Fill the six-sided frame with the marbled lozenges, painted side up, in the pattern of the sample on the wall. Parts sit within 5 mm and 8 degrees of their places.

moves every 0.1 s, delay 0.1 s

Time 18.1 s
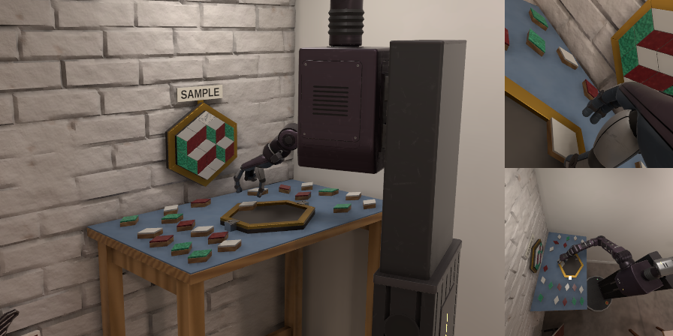C512 R498605673489599506410487542048t513509605i520570605m505569606r492534556l482533550e587563639

R532500525498519499500
R534500526499519499500
R533500526499519499500
R533500526498519499500
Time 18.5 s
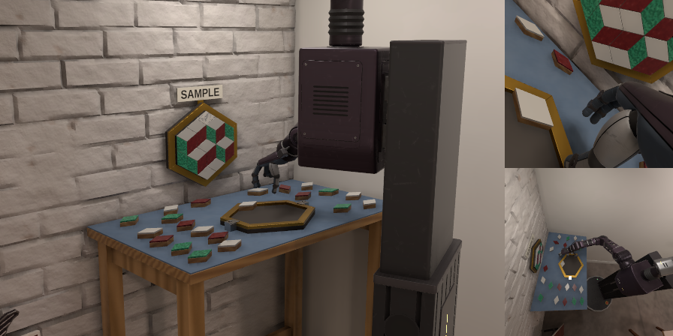C512 R511605683491599506425489565048t513509605i520570605m505569606r492534556l482533550e592563635

R533500527498519498500
R533500526499519498500
R533499526499519499500
R532499526498519499500
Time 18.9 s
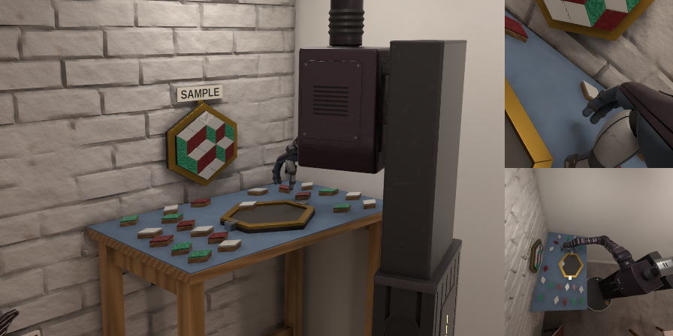C512 R525605694494600505445492583048t513509605i520570605m505569606r492534556l482533550e595564633

R533500526498519498500
R533500526499519498500
R532499526499519499500
R532499526499518499500
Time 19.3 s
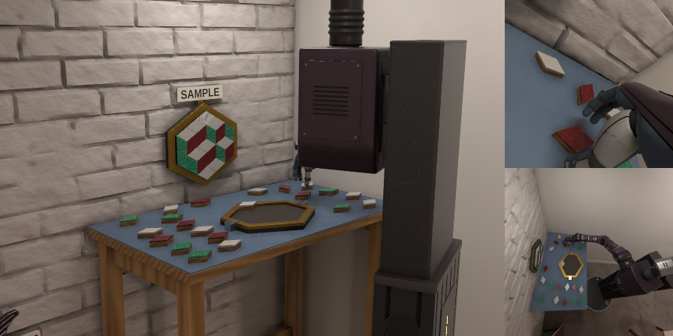C512 R539605705497600504470495595048t513509605i520570605m505569606r492534556l482533550e595564633

R533499527499518498500
R533500527498519498500
R529507524498519499500
R524519519499519499500
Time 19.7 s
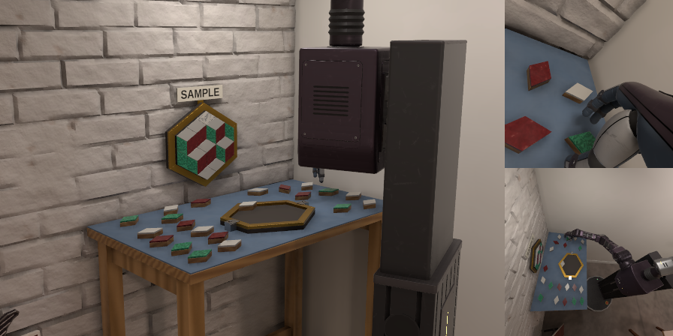C512 R553605717499600501496499600048t513509605i520570605m505569606r492534556l482533550e592563636

R515522512499515499500
R506513504500508499500
hold
hold
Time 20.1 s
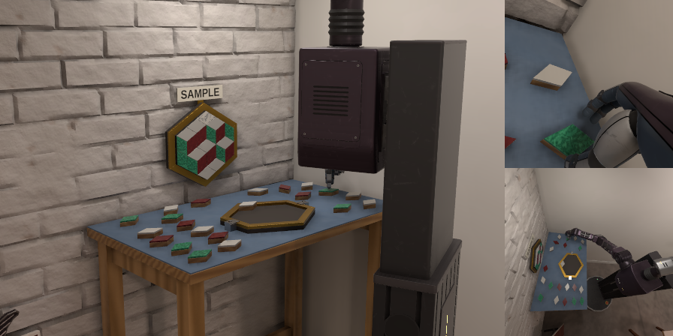C512 R560612723499600500517500599048t513509605i520570605m505569606r492534556l482533550e587564638

hold
R499509498500499499500t500504500i500495500m500494500
R499517497500498499500
R499513498t500504500i500495500m500494500
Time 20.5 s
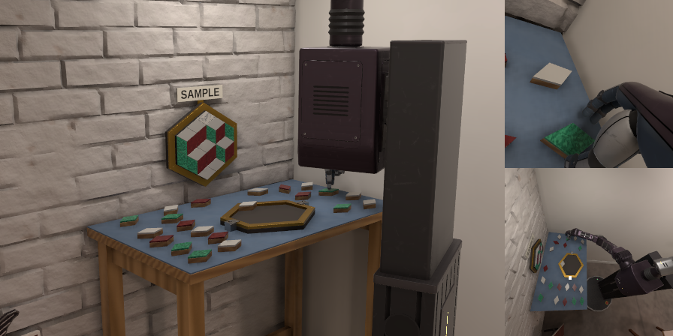C512 R560613722500600500516500599046t513510605i520569605m505568606r492534556l482533550e587564638

Rt500504500i500495500m500494500
Rt500504500i500495500m500494500
Rt500504500i500495500m500494500
Rt500500499i500495500m500499499
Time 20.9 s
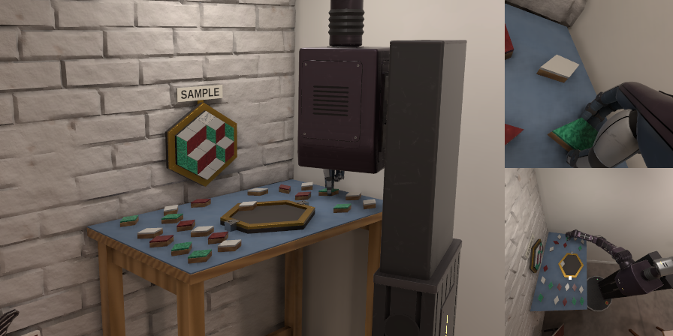C512 R560617722501600500515500599034t513514605i520562605m505561606r492534556l482533550e586566637

R500498499500499500500i500494500
R500489499500496500500t500506499i499499499m500496498
R499478498501492501500t500510499i499499499m500495499r500500497l501501498e514488501
R496471493501487501500t501510499
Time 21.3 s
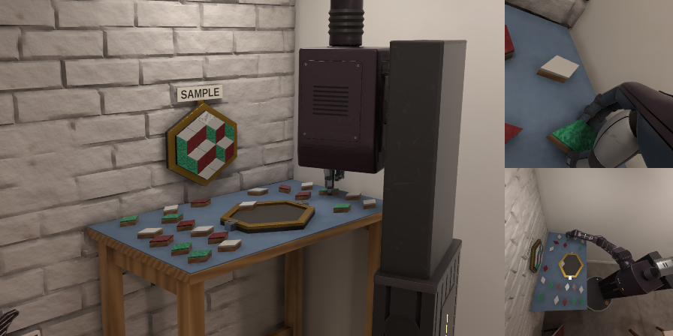C512 R560615722501600500513500599033t513513604i520558606m505559605r492534556l482533550e587565637

R492471487501483501500
R487481480500481501500t500507500i500497500m500495499r500500498l500500498
R483492476500480502500r500500498
R481499474500480502500
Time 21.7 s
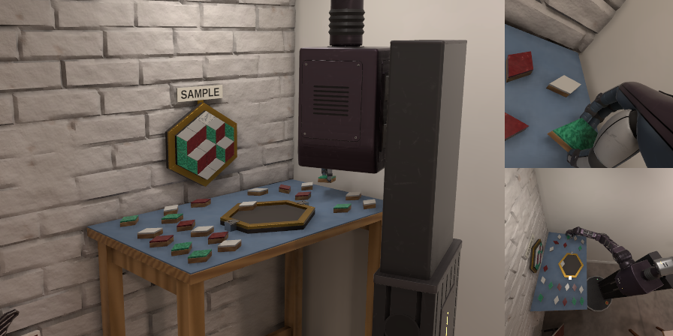C512 R557605717499600501491499600032t513515604i520560605m505559606r492534553l482534548e595560635

R481500473501480502500t500508499r500501498l500501498
R481500473501480501500
R482500473501481501500
R481499474500481501500
